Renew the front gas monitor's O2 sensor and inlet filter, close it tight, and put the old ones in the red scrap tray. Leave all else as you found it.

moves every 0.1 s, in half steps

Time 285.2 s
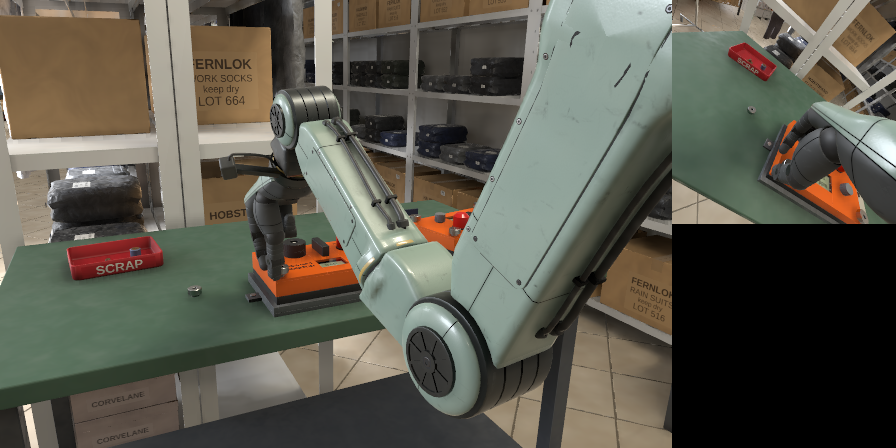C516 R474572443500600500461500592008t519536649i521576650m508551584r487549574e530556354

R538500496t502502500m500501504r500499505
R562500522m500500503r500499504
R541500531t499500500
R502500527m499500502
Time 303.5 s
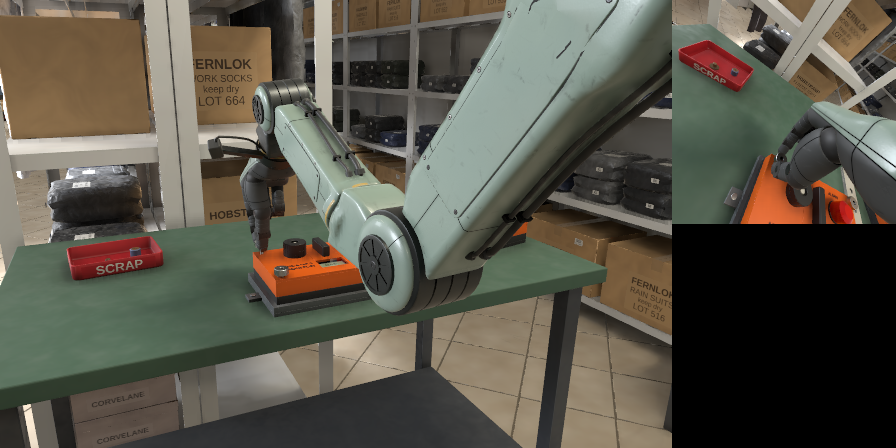C516 R467570472500600500469500595006t520538648i521572650m508554576r486552568e520544375

hold
hold
R500504500
R500508500t501509498i501491498
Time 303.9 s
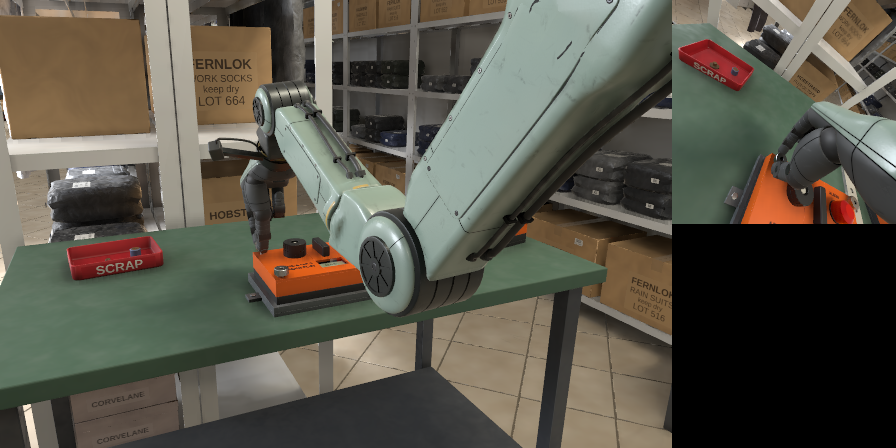C516 R467571472500600500469500595006t520538648i521572650m508554576r486552568e520544374

R500508500t500503499i500497499
R504502501t500500499i500501500
R520500499t500500499
R537500499t500499500i500501500
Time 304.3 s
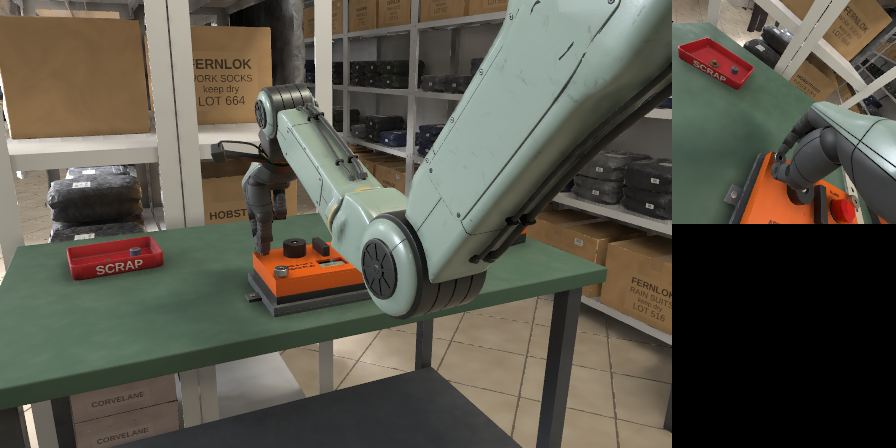C516 R469572472500600500469500595008t520537648i521575650m509554576r486552568e521545374

R526498510t500500501
R496498520m500500502r500499501
R458498507i500501500m500499506r500498505
R435502485m500499504r501497508
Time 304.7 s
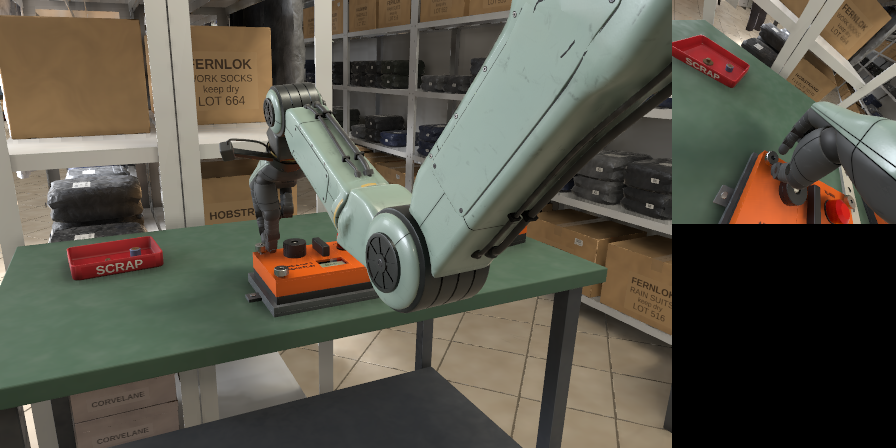C516 R469572474500600500469500595010t517535649i521574650m509554578r486551569e521543376

R453500471t503502500m500499508r501498507
R492498471t504506499
R540500492m499500506r500500503
R564500517r500500503
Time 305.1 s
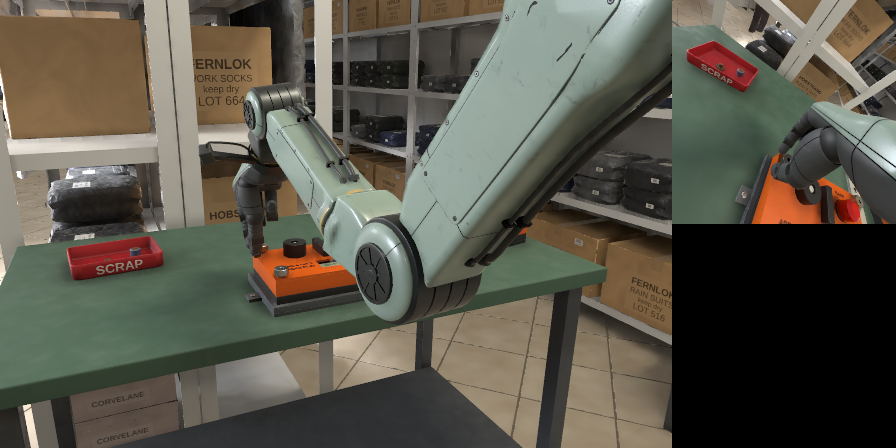C516 R467571470500600500469500595008t520537649i521576650m508553586r487549577e520545373

R545502528i499499500m500500502
R504500527m500500502
R458498507t500499500r500500501
R436500483
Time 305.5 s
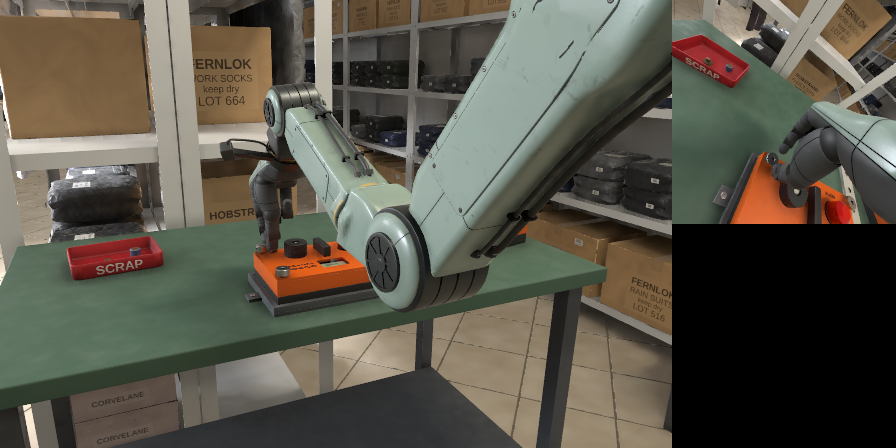C516 R469572474500600499469500595010t516535649i521576650m508553589r487549579e521543376

R453500471
R491500473t505506499
R540502492t501502500
R565498515
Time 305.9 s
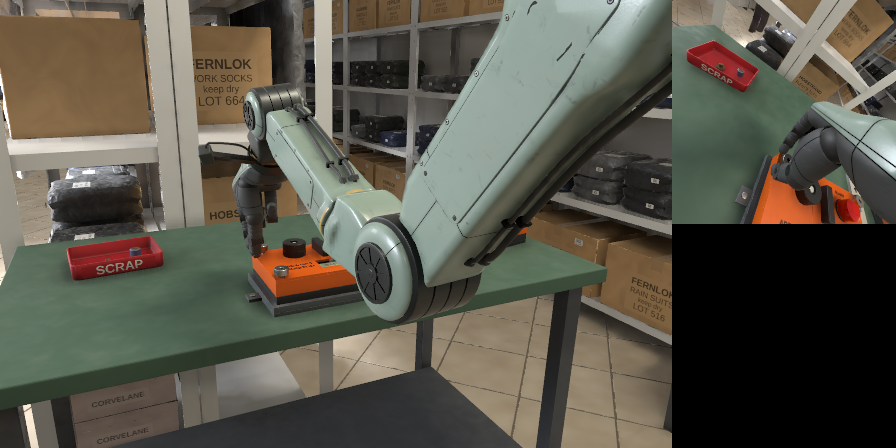C516 R466571470500600500469500595009t520537649i521577651m508553589r487549579e520545373

R545500528m500500501
R506500528
R460500508
R436502483
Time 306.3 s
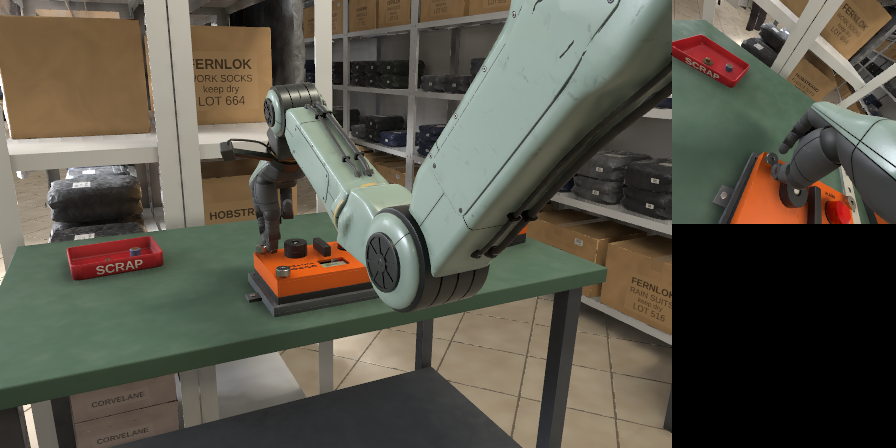C516 R469572474500600499469500595011t516535649i521576650m508553590r487549579e521543376

R454498469
R492498471t505506499
R539502494
R564500517t500501500
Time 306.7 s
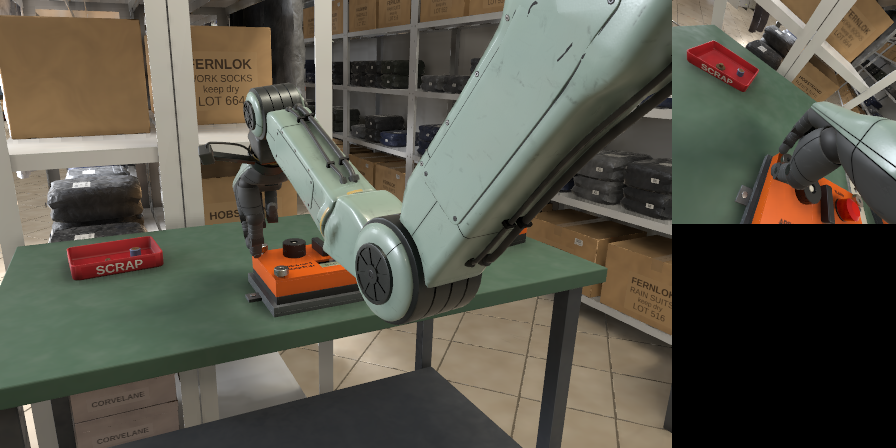C516 R467571470500600500469500595009t520537649i521577651m508553590r487549579e520545373

R545500528
R504502527
R458500507
R436500483
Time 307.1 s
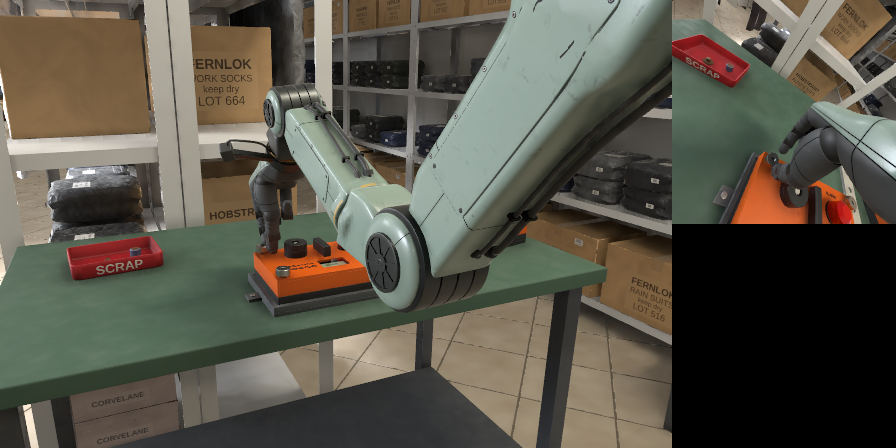C516 R469572474500600499469500595010t515535649i521576650m508553590r487549579e521543376

R453498471
R491500473t506506499
R540502492
R565498515t500500499
